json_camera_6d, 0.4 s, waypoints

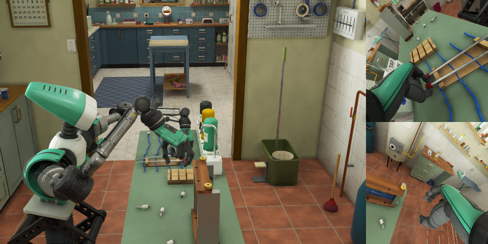R -20 127 1258, 1 93 37, 97 7 -21, 44, tips 15 17 124, 24 76 125, 7 76 125, -10 40 66, -21 39 60. L 0 172 2122, -1 93 37, -7 -37 93, 5, tips 15 -31 124, 16 -59 126, 6 -44 67, -9 -40 59, -21 -40 54. Base. Camera 984, -1 -93 -37
{"right": {"position": [-0.020, 0.127, 1.258], "rotation": [0.224, -0.361, 0.905, 0.975, 0.074, -0.211], "gripper": 0.044, "thumb": [0.015, 0.017, 0.124], "index": [0.024, 0.076, 0.125], "middle": [0.007, 0.076, 0.125], "ring": [-0.010, 0.040, 0.066], "little": [-0.021, 0.039, 0.060]}, "left": {"position": [0.000, 0.172, 2.122], "rotation": [-0.998, 0.015, -0.068, -0.068, -0.368, 0.927], "gripper": 0.005, "thumb": [0.015, -0.031, 0.124], "index": [0.016, -0.059, 0.126], "middle": [0.006, -0.044, 0.067], "ring": [-0.009, -0.040, 0.059], "little": [-0.021, -0.040, 0.054]}, "base": [0.000, 0.000, 0.000]}

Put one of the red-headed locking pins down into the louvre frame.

{"right": {"position": [-0.020, 0.127, 1.258], "rotation": [0.236, -0.359, 0.903, 0.972, 0.080, -0.222], "gripper": 0.045, "thumb": [0.014, 0.017, 0.124], "index": [0.024, 0.076, 0.125], "middle": [0.007, 0.076, 0.125], "ring": [-0.010, 0.041, 0.066], "little": [-0.021, 0.039, 0.060]}, "left": {"position": [0.000, 0.164, 2.119], "rotation": [-0.998, 0.042, -0.056, -0.067, -0.364, 0.929], "gripper": 0.000, "thumb": [0.016, -0.049, 0.118], "index": [0.019, -0.042, 0.119], "middle": [0.006, -0.044, 0.064], "ring": [-0.010, -0.041, 0.057], "little": [-0.021, -0.040, 0.053]}, "base": [0.000, 0.000, 0.000]}
